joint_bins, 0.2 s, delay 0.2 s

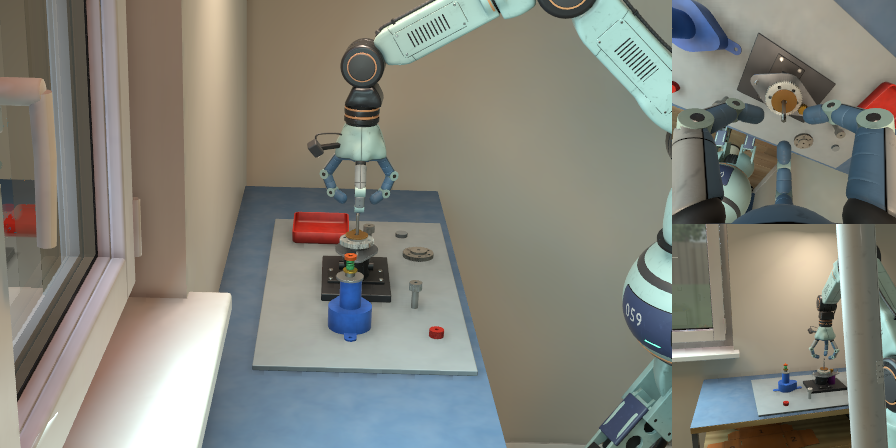R joints 24 30 83 4 59 83, 499 -229 154, 0 0 -100, -34 -94 0, 47, tips 0 -32 133, 27 16 133, -27 16 133. Torso joints 241. Base. Camera 1174 1484 781, -33 -88 -34, -94 34 3

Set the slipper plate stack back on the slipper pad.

128 128 128 128 128 128 89 128 126 130 130 129 130 126 129 130 128 128 128 128
